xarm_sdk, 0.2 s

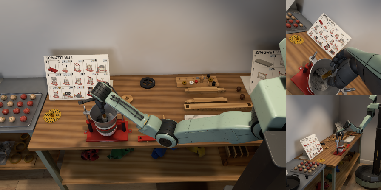R 368 666 1030, 0 0 -100, 96 26 0, 40, tips 19 26 149, 31 85 150, 8 85 150, -13 48 80. Base. Camera -423 375 1948, 70 7 -72, 8 -100 -2
arm.set_servo_cartesian([368.5, 665.7, 1030.5, 179.9, -0.1, 105.3])
arm.set_gripper_position(293)
arm.move_thumb(19.3, 26.4, 149.0)
arm.move_index(31.1, 85.2, 150.0)
arm.move_middle(8.1, 85.2, 149.7)
arm.move_ring(-13.1, 48.1, 79.7)
base.move(0.0, 0.0, 0.0)

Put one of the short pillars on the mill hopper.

arm.set_servo_cartesian([368.9, 664.9, 1063.4, 180.0, 0.0, 105.3])
arm.move_thumb(19.5, 26.5, 149.1)
arm.move_index(31.1, 85.4, 149.9)
arm.move_middle(8.1, 85.5, 149.7)
arm.move_ring(-13.1, 48.1, 79.8)
